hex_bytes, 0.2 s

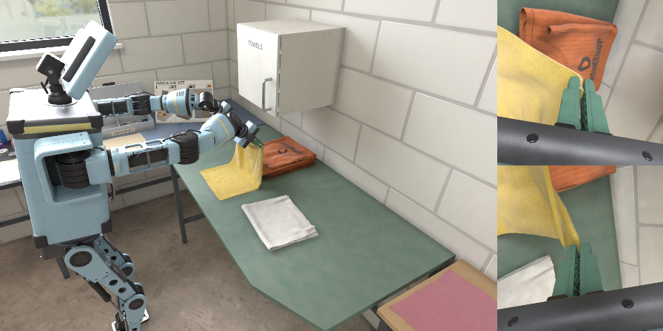R 46 696 1317, 64 70 33, 61 -72 33, 3. L -82 693 1562, 63 70 34, 62 -72 32, 4. Base. Camera 950, -1 52 85, 100 1 0

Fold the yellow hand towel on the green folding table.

81C75C8B27F87F480EFFF8237648BE7F97ED80DFAE800800800
